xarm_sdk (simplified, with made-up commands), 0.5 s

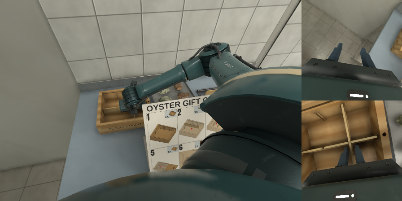R 493 -299 40, 40 -24 -88, -51 -86 0, 20. L 483 218 205, 57 -10 -82, -16 -99 1, 56. Base. Head -42 46. Camera 89 -54 581, 52 -47 -72, -67 -74 0
right.set_servo_cartesian([493.2, -298.8, 39.9, 179.9, -28.0, -30.3])
right.set_gripper_position(156)
left.set_servo_cartesian([483.1, 218.4, 204.5, 179.4, -35.2, -8.8])
left.set_gripper_position(434)
base.move(0.0, 0.0, 0.0)
head.move(-42.1, 45.7)

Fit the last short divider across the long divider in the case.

right.set_servo_cartesian([480.6, -326.6, 117.4, 180.1, -27.6, -36.3])
left.set_servo_cartesian([483.2, 218.4, 204.5, 179.4, -35.2, -8.8])
base.move(-0.2, 0.1, 0.0)
